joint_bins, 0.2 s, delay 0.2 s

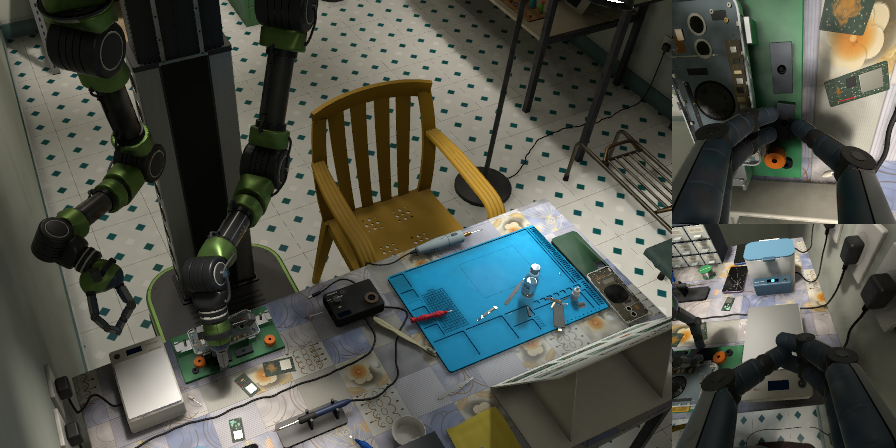R joints 45 -18 122 65 -97 37, 451 -337 157, 82 0 -58, 0 -100 0, 0, tips 0 -2 139, 12 1 144, -12 1 144. L joints -42 24 70 -20 -66 -142, 525 -144 37, -9 1 -100, 99 -14 -10, 13, tips 0 16 146, 12 -14 147, -12 -14 146. Torso joints 584. Base. Camera 1450 -313 1398, -63 31 -72, 42 91 1

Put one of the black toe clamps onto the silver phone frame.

128 128 128 128 128 128 0 128 129 128 128 128 128 128 128 128 128 128 128 128 128 128 8 128 124 126 128 129 127 128 128 126 128 128 128 128
